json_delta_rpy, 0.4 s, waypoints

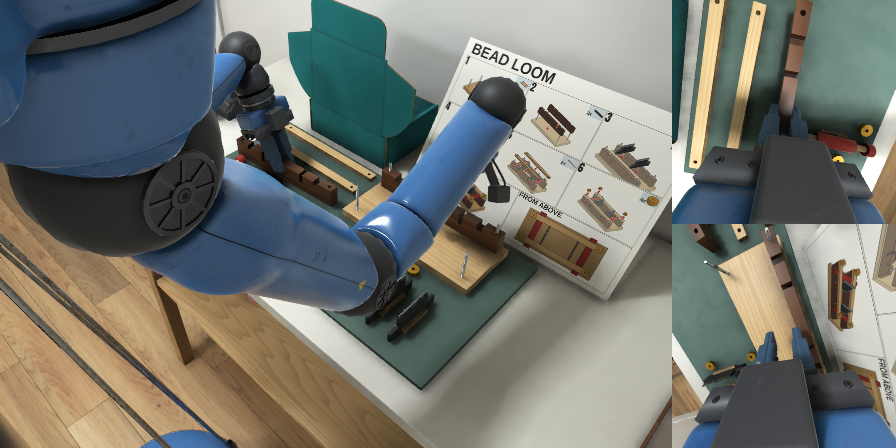R 619 -104 106, 5 31 -95, 98 -21 -2, 24. L 542 218 48, 3 -37 -93, -100 -7 -1, 17. Base. Camera -16 -481 734, 51 51 -69, 70 -72 -1

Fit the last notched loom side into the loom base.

{"right": {"position": {"x": -51.0, "y": -22.3, "z": 0.4}, "rotation": {"roll": -3.4, "pitch": 0.6, "yaw": -20.2}}, "left": {"position": {"x": 3.5, "y": -10.0, "z": 77.3}, "rotation": {"roll": 0.3, "pitch": -10.1, "yaw": 0.0}, "grip": 0.00}, "base": {"forward": 0.0, "left": 0.2, "turn_left": 0.0}}
